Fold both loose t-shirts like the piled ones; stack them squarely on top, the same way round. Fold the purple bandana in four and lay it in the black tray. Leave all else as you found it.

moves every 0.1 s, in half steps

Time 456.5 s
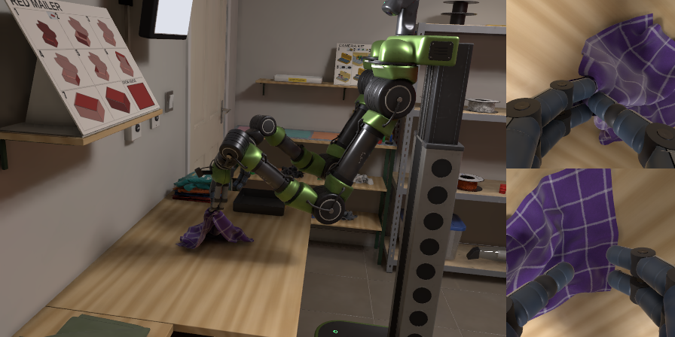C515 R490626642480598503570512571026t500478645i512521647m488521647e581617685 L478629596486599502461492592000t500507646i512495647m488495647e565621591

R535554465498498488500 L494512488
R533554465496498488500 L492514486500496498500
R533556467496498486500 L492518486
R531558467498498486500 L490520486500498498500
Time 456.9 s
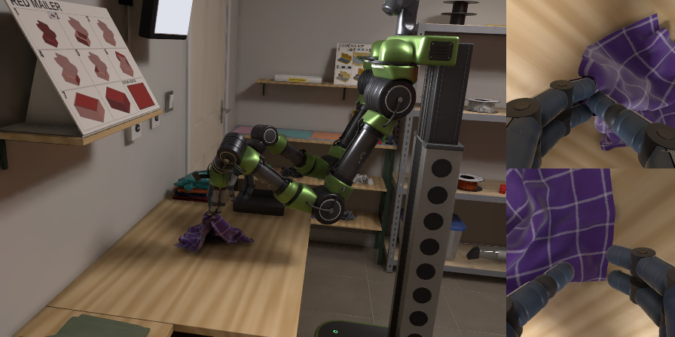C515 R496635636487599502569508571026t500478645i512521647m488521647e584619684 L476632593487599502459493591000t500507646i512495647m488495647e564621590

R531558467498498488500 L490524484500498496500
R529558467498498488500 L490526482500496496500
R529560467498498488500 L489526480500496496500
R527558467498498488500 L489528480500496496500
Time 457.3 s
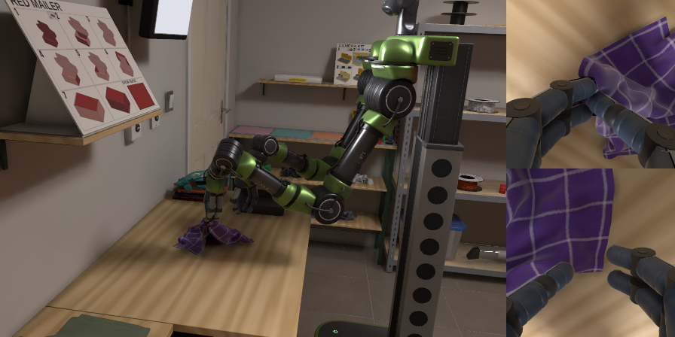C515 R500645630494600501569503572026t500478645i512521647m488521647e586619684 L474636590489599502457494590000t500507646i512495647m488495647e564621589

R523556469498498490500 L489528480498496498500
R521550473496498490500 L490526484498496498500
R517540478496498492500 L492520486
R514530484498498494500 L494514490500498498500
